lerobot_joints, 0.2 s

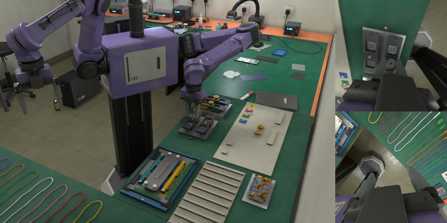R joints 165 -15 -51 105 49 -93 -27, 365 -459 1090, 0 0 -100, 0 -100 0, 94. L joints 114 46 69 133 -53 -91 54, 344 113 867, 0 0 -100, -83 -55 0, 29. Torso joints 655. Base. Camera 1260 -489 1563, -75 40 -53, 47 88 -1
{"right_j1.pos": 165.0, "right_j2.pos": -14.7, "right_j3.pos": -51.2, "right_j4.pos": 104.9, "right_j5.pos": 49.0, "right_j6.pos": -92.9, "right_j7.pos": -26.6, "right_grip.pos": 100, "left_j1.pos": 114.1, "left_j2.pos": 45.6, "left_j3.pos": 68.6, "left_j4.pos": 133.4, "left_j5.pos": -53.4, "left_j6.pos": -90.7, "left_j7.pos": 54.0, "left_grip.pos": 31, "t1.pos": 655.4, "forward.pos": 0.0, "left.pos": 0.0, "turn_left.pos": 0.0}

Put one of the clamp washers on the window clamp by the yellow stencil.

{"right_j1.pos": 165.0, "right_j2.pos": -14.7, "right_j3.pos": -51.2, "right_j4.pos": 104.9, "right_j5.pos": 49.0, "right_j6.pos": -92.9, "right_j7.pos": -26.6, "right_grip.pos": 100, "left_j1.pos": 113.0, "left_j2.pos": 45.6, "left_j3.pos": 67.8, "left_j4.pos": 133.6, "left_j5.pos": -55.5, "left_j6.pos": -89.7, "left_j7.pos": 54.0, "left_grip.pos": 25, "t1.pos": 655.4, "forward.pos": 0.0, "left.pos": 0.0, "turn_left.pos": 0.0}
